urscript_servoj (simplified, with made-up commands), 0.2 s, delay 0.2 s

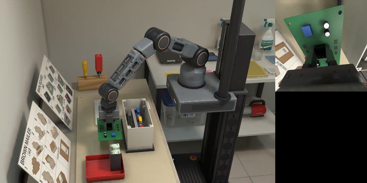R joints -30 54 77 0 49 -61, 541 278 933, 1 1 -100, -100 -1 -1, 27. Torso joints 592. Base. Camera 595 1575 1920, -12 -84 -52, -99 13 2
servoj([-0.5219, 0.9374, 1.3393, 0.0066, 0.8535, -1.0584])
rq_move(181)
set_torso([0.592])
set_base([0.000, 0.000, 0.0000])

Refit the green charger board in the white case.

servoj([-0.5316, 0.6986, 1.5722, 0.0067, 0.8630, -1.0488])
rq_move(255)
set_base([0.000, 0.000, -0.0002])
